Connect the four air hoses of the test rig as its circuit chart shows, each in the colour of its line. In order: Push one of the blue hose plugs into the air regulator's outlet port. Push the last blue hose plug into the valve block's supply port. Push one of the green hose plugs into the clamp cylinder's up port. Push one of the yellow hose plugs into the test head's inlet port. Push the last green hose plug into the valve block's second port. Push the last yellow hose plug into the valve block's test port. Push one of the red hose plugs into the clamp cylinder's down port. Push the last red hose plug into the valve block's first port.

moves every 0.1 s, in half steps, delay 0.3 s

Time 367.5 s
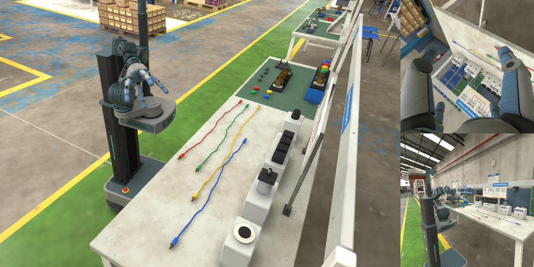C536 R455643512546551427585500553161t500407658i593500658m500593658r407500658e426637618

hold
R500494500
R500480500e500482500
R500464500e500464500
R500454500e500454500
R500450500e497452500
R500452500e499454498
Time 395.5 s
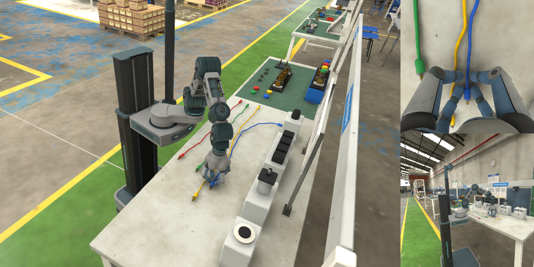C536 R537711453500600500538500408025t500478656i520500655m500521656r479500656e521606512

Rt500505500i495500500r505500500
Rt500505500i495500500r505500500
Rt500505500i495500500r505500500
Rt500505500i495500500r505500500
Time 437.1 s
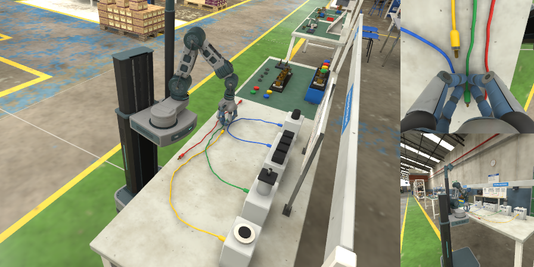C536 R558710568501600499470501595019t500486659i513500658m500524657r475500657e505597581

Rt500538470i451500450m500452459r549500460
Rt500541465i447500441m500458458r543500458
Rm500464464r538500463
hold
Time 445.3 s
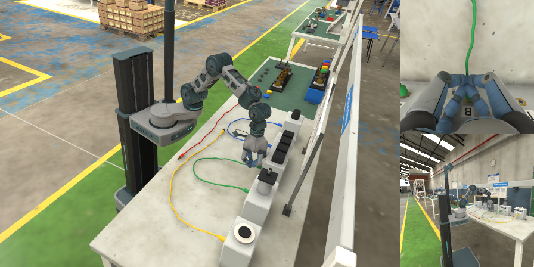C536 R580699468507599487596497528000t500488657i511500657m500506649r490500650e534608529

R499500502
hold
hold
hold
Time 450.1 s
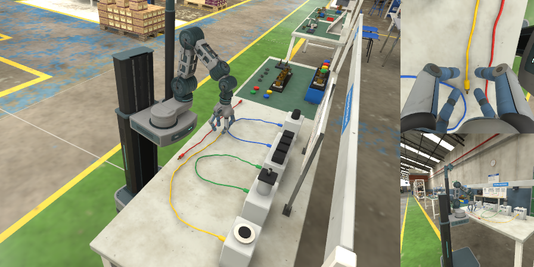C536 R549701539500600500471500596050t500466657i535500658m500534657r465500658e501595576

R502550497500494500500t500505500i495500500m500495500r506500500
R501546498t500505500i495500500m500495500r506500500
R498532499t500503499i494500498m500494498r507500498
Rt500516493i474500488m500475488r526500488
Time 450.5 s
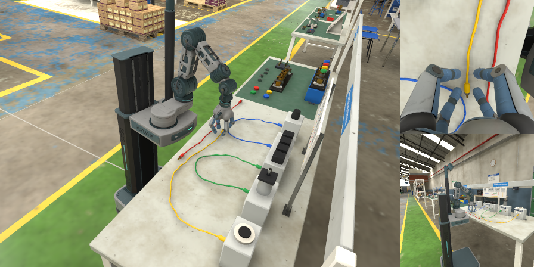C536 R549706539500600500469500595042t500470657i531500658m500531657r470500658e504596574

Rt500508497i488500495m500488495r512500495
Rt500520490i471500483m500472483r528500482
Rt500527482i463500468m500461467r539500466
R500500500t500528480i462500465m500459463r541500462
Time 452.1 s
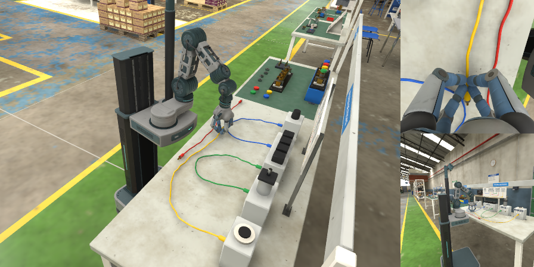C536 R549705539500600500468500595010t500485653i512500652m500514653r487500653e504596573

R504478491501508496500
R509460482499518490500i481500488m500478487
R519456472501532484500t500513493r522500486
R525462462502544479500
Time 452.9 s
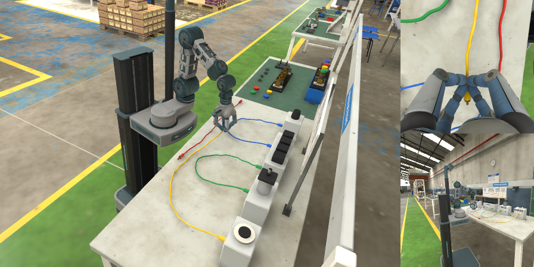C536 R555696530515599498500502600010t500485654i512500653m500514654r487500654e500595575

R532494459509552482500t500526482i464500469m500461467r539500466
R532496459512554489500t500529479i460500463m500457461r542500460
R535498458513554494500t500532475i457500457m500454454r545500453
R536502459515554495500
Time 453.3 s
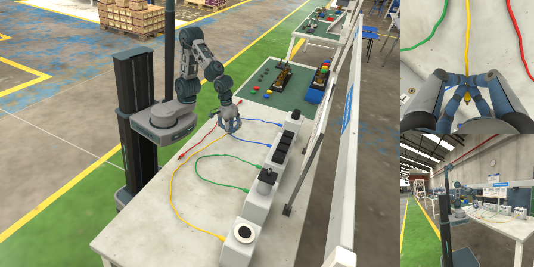C536 R561693522529595493537496593009t500486654i511500653m500514654r487500654e502595573

R538506460517552499500
R538508460520552506500
R541510460520550513500
R545512460520548518500
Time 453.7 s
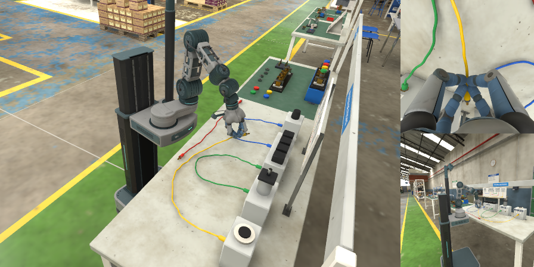C536 R569693513528596492570485570009t500486654i511500653m500514654r487500654e509595564

R549516463520544520500e572532430
R549516465519538522500e575538430
R546514470513524516500e562534443
R541510474506510506500
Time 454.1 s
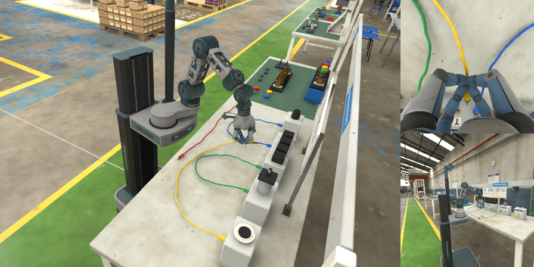C536 R577696506516599498589486543009t500486654i511500653m500513654r487500654e519598554

R523504487t500530477i459500460m500456458r544500457
R508500496t500526481i464500468m500461466r539500465
Rt500522486i469500476m500466474r534500473
Rt500517490i475500483m500472481r528500480
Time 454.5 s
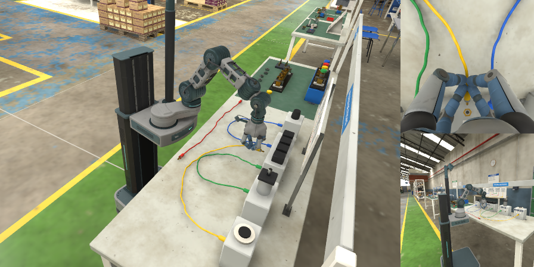C536 R586698500506600504596493528009t500486654i511500653m500513654r487500654e532605542

R501500498t500513493i481500488m500478486r522500486
R508498496
R514498493
R518498490
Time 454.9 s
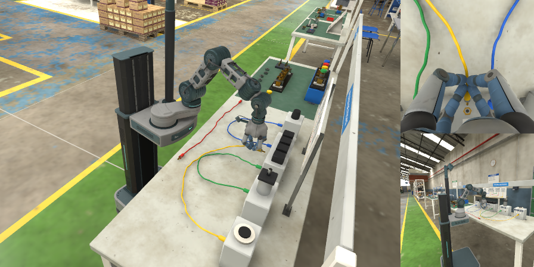C536 R586698500507600504596492528009t500486654i511500653m500514654r487500654e532605541

R517498492
R513498492
R509500494
R511500495
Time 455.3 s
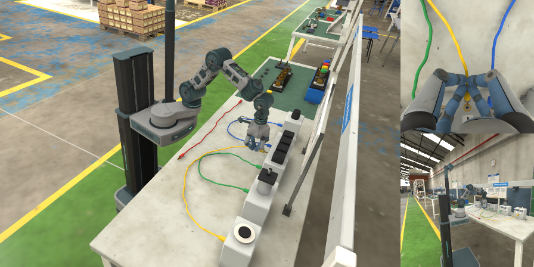C536 R589698498507600504596492528009t500486654i511500653m500514654r487500654e534606540

R511500495
R509500494
R509498494
R508498496t500515491i478500485m500475483r525500483
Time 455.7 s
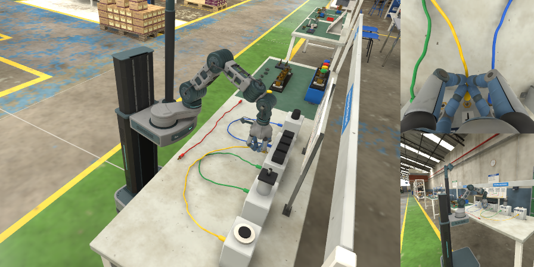C536 R592698497507600504596492528009t500486654i512500653m500514654r487500654e536607538

Rt500519488i472500480m500470478r530500478
Rt500523485i468500475m500465473r535500472
Rt500526481i464500468m500461466r539500465
Rt500531476i458500459m500456457r544500456
R508500496496500495500t500532474i457500456m500454454r546500453
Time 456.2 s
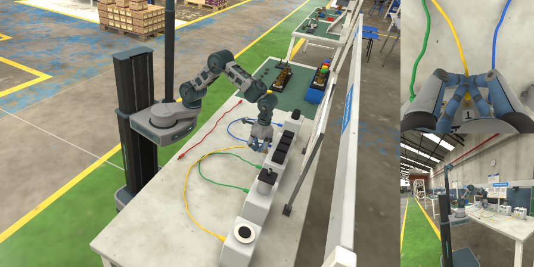C536 R592698496507600504596492528009t500486654i511500653m500514654r487500654e537608537

R512500493495500489500
R515500491493500486500
R514502490492502487500
R518498490
R524498489
R527498484r545500453
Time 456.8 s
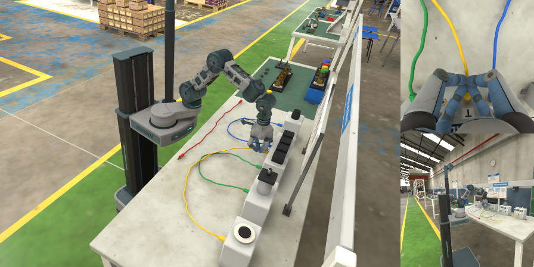C536 R593698496512599502595488528009t500486654i511500653m500513654r488500654e535607538

R531496482
R526498486
Rm500455454
hold
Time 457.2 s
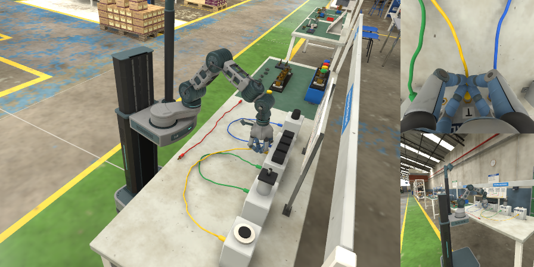C536 R595698495514599500595487527008t500486654i511500653m500513654r488500654e536607538

hold
R514500493
R503500499
R495500504
R489502505
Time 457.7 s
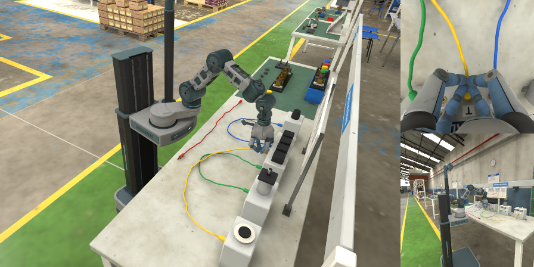C536 R595698495514599500595487527008t500486654i511500653m500513654r488500654e536607538

R489500505
R492500504t500529478i460500462m500458460r542500459
Rt500532475i457500456m500455454r545500453
hold
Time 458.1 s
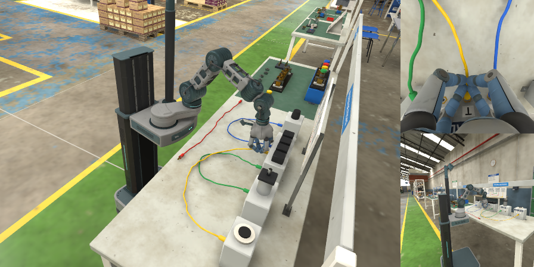C536 R594698495516599499595485528008t500486654i511500653m500513654r488500654e534606540

R493500503
R496500502
R497500501t500531475i458500457m500455455r545500454
R497500501t500523484i467500472m500464470r536500469
Rt500504497i491500494m500489493r511500493
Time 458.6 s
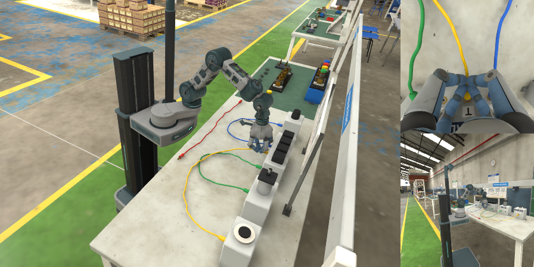C536 R594698495516599498595485528008t500486654i511500653m500513654r488500654e534606540

Rt500490503i512500504m500510503r489500503
Rt500487504i516500505m500514504r485500504
Rt500485505i519500506m500516504r483500504
R500500500t500493502i511500503m500510502
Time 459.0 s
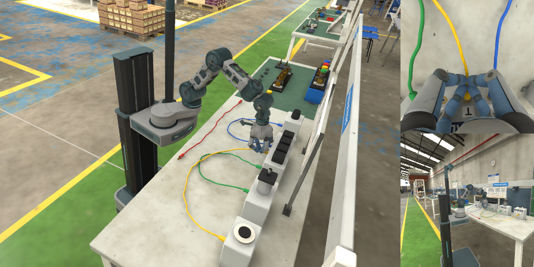C536 R594698495516599499595485528009t500486654i512500653m500514654r487500654e534606540

Rt500499500i503500500m500502500r497500500
Ri499500500r501500500
Ri498500500m500498500r502500500
Rt500501500r502500500
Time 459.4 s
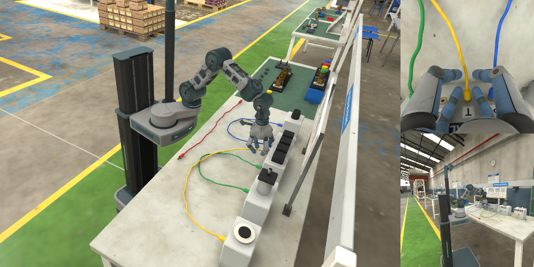C536 R594698495515599499595485528036t500473658i527500657m500527657r472500658e534606540

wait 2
R476484511
R452466521499502497500
R436454525496512488500
R428452522492526476500t500494500i506500500m500506500r494500500
R419460518492536468500t500492500i508500500m500508500r492500500
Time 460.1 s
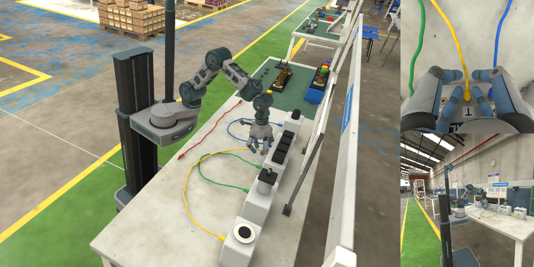C536 R591696497516599499595485528034t500474658i526500658m500526657r474500658e529603543

R410470517493542467500
R409480512498546467500r496500500
R408488509502546472500
R410494505511546483500
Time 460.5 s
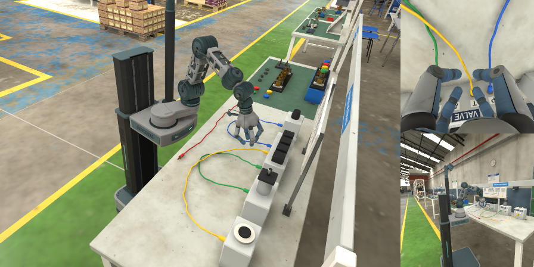C536 R578688501530595490595471513043t500469658i531500658m500531658r470500658e515597556

R412496502519548496500
R418500497525548509500e491502521
R420504495528546516500
R418506494524548514500
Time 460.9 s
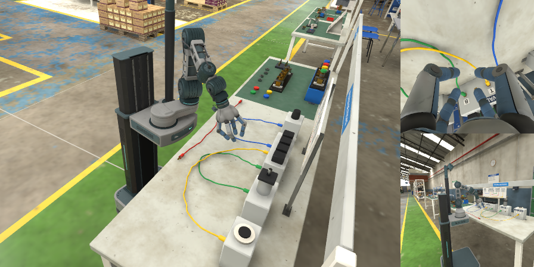C536 R556684502543588478585452476050t500466658i534500658m500534658r466500658e502595575

R416508490522550510500
R412512492519552508500
R408516490519552508500
R410520488518552512500
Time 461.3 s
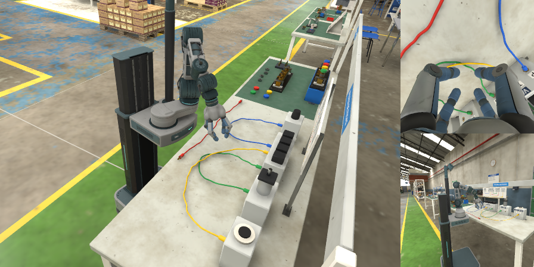C536 R540685502530593481575464445050t500466658i534500658m500534658r466500658e502595577

R412526485522548517500
R414536484525544521500
R420546483526540522500
R442550486520528518500
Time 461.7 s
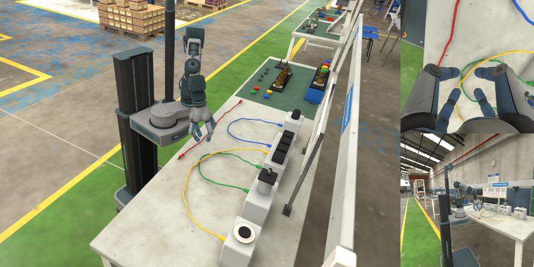C536 R521688500518597484549477416050t500466658i534500658m500534658r466500658e505595575

R467548492509516511500
R485530497504506505500
hold
hold
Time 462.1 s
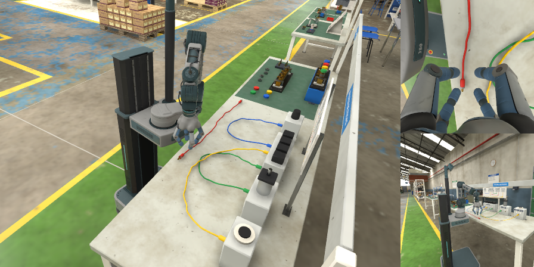C536 R505697497503600498525498403050t500466658i534500658m500534658r466500658e507595560

hold
R502524501499500502500t500505500i494500500m500495500r505500500
R502548501
R502552501501502503500t500505500i494500500m500495500r505500500
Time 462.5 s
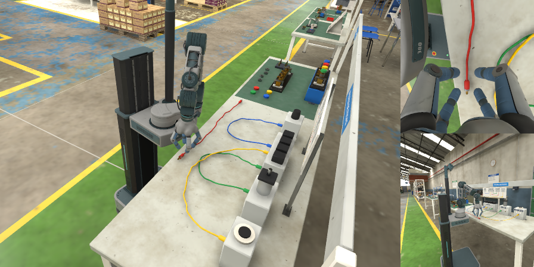C536 R503701497501600500522500403050t500466658i534500658m500534658r466500658e507595556

R500538500t500505500i495500500m500495500r505500500
R499520502t500505498i493500497m500493497r507500497
R499508502t500516493i476500489m500476489r525500489
Rt500530483i457500471m500457471r543500471
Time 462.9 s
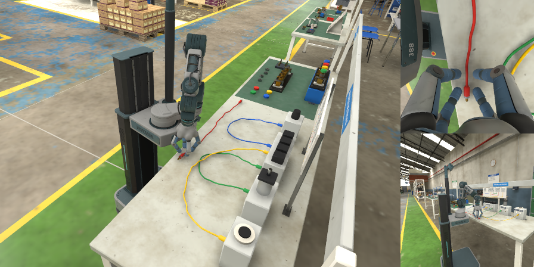C536 R503709497499600500522500402041t500470658i529500658m500530658r470500658e507596551

Rt500535474i452500455m500452456r548500455
Rt500528479i460500462m500459461r541500460
Rt500523484i464500469m500463468r537500468
R501496498t500517489i469500476m500468476r532500475
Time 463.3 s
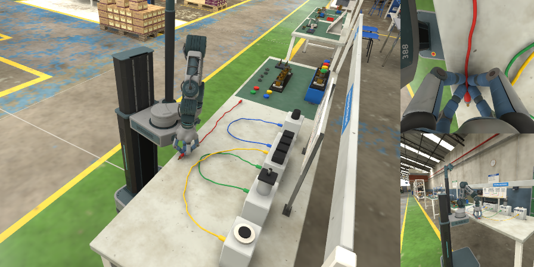C536 R503711497499600500521500402010t500485652i511500651m500514651r487500652e507596549

R501492498t500513493i475500483m500474483r526500482
R500480500t500508496i482500488m500481488r519500488
R498468499t500507497i483500490m500482490r518500489
R498470499t500508497
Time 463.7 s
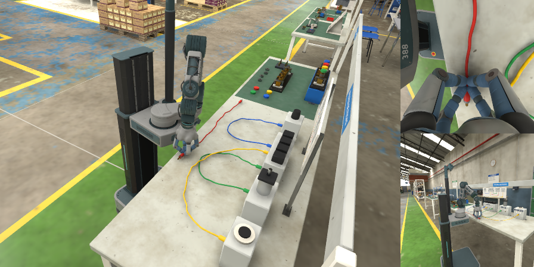C536 R503711497499600500521500402007t500488651i511500651m500513651r487500652e507596549

R500484500
Ri482500489m500481489r519500489
Rt500509495r519500488
Ri481500488m500480488r520500488
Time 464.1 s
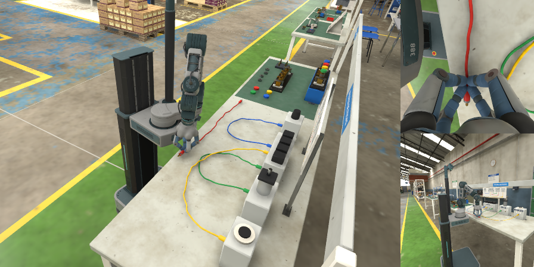C536 R503706497499600500521500402007t500488652i512500652m500513652r487500653e507595553

hold
R502488494498496499500
R505468482495492497500t500510495r520500487
R511456464487484494500
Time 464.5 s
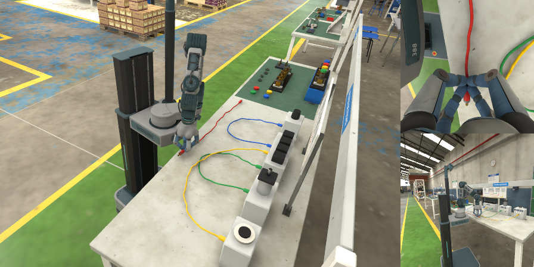C536 R503705497499600500521500402007t500488652i511500653m500513653r487500653e507595554

R517456444478472490500e492500519
R522464433472462488500i480500488e491500506
R525474430471456490500t500512493i478500485m500477485r523500484e501500491
R526482428470456495500t500516490i472500480m500471480r529500479e507500483
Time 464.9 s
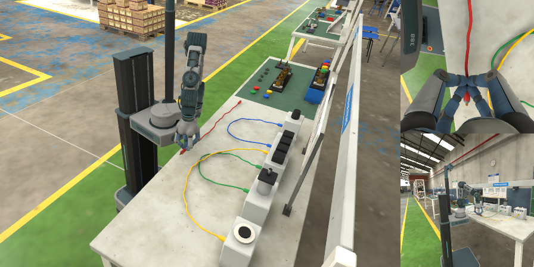C536 R505698490504599491533490406007t500488653i511500653m500513653r487500653e507595557

R525486433469456496500t500520487i468500474m500466474r533500474
R522488441468458498500t500523484i463500468m500462468r538500468
R522492441467458500500t500526480i460500462m500459462r541500461
R526496438472456506500t500529477i457500456m500455456r544500455
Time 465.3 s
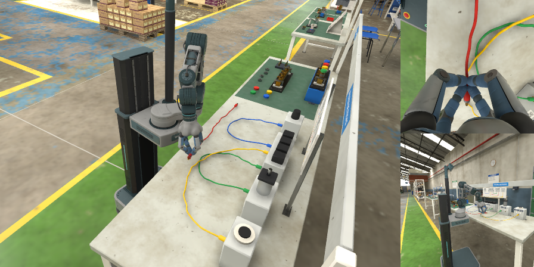C536 R511693474515595473560470426006t500488653i511500653m500513653r487500653e507595554

R529496435480454513500
R533498431483454518500
R535500429484452521500
R533502431487454523500
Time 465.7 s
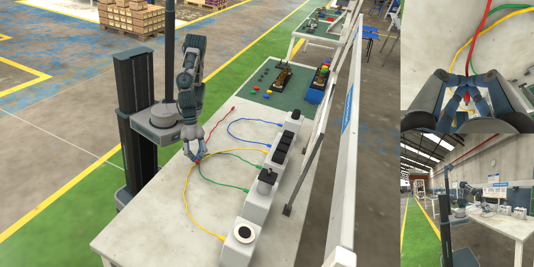C536 R517691461522589461581461456006t500488652i511500653m500513653r487500653e506596547

R534504434492456526500
R536506435498460532500
R539508437503462535500r544500455
R542512439505466539500
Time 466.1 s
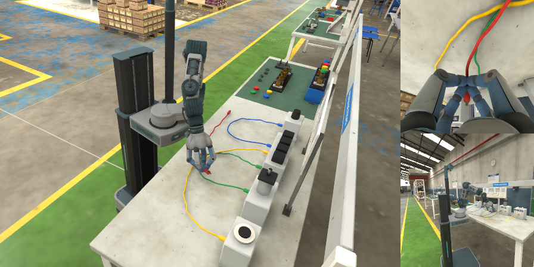C536 R523692448521589461595472486006t500488652i511500653m500513653r487500653e508598538

R544514440509468542500
R552516443510472540500
R558520445508478534500
R557518454505484525500
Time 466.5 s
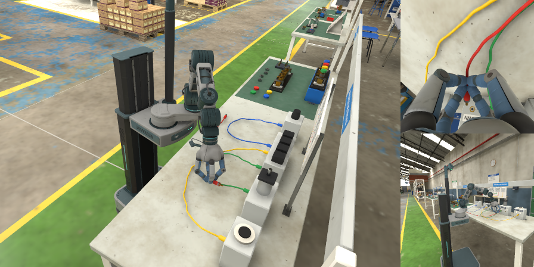C536 R532694433503595469599502516006t500488652i511500653m500513653r487500653e518605519

R548514467t500526481i460500463m500459463r540500463
R532506480t500521486i465500471m500464471r535500471
R514502493t500517489i471500478m500470478r530500478
Rt500512493i478500485m500477485r523500485
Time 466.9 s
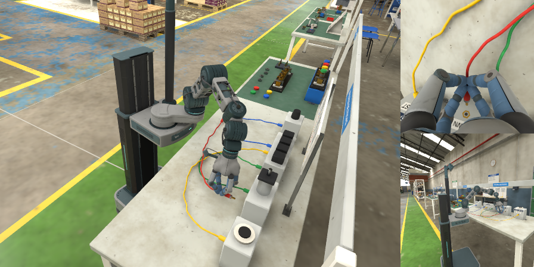C536 R543698423489596473594519528006t500488652i511500653m500513653r487500653e529614506

Rt500510495i480500487m500479487r521500487
hold
hold
R507498493500502500500t500511494
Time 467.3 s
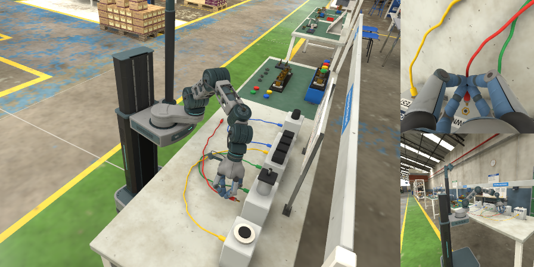C536 R545698422489596473594519528006t500488653i511500653m500513653r487500654e530615505

R515498488502502501500i479500486
R516500487501502503500m500478486r522500486
R515500488
R513498492
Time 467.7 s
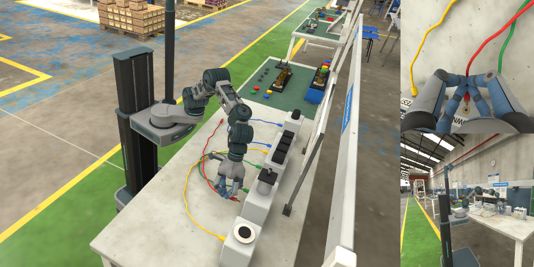C536 R546698422489596473594519527006t500488653i511500653m500513654r487500654e531615504

R511498495
R511500495
R511500495
R511500495
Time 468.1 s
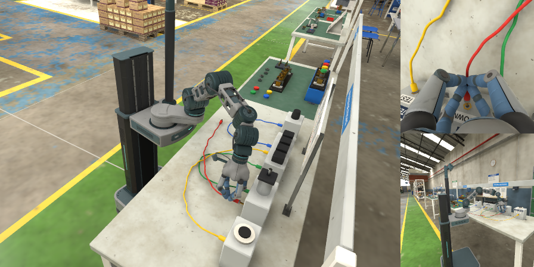C536 R549698419488596473594520527006t500488653i511500653m500513654r487500654e533617501

R509500497
Rt500513493i476500484m500475484r524500484
R507500497t500517489i471500478m500470478r530500478
Rt500521486i466500472m500465472r534500472
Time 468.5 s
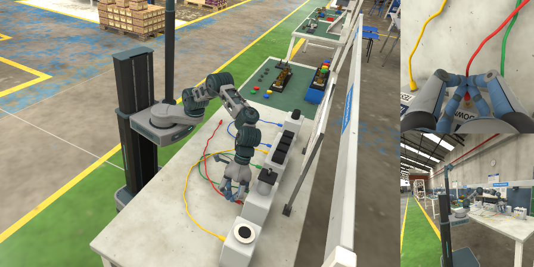C536 R551698419487596473594520526006t500488653i511500654m500513654r487500654e534618500

Rt500524482i462500466m500461466r539500466
Rt500529477i457500457m500456457r544500456
R509500497497498493500t500530476i456500454m500455454r545500454
R513500494493496488500
R516500494493494486500
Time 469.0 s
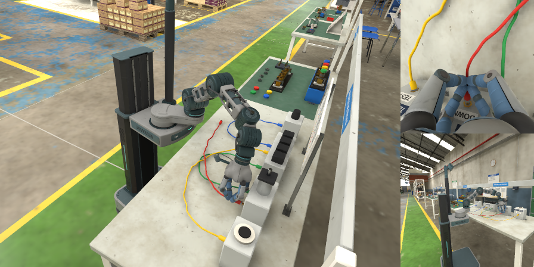C536 R551698418487596473594520526006t500488653i511500654m500513654r487500654e534618500

R518500495493494486500
R520500494
R529498493496496495500
R535498490
